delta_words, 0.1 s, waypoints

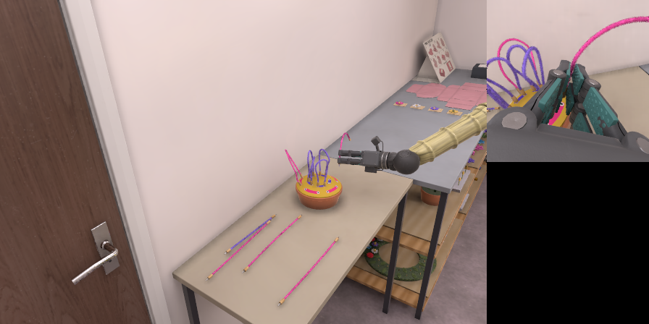R 334 695 1269, -80 16 58, 58 50 65, 7. Base. Camera 847, -4 48 88, 100 8 0

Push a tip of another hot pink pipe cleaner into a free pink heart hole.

R left 15 down 13 away 10 tipaway 0 close 7 B500500499
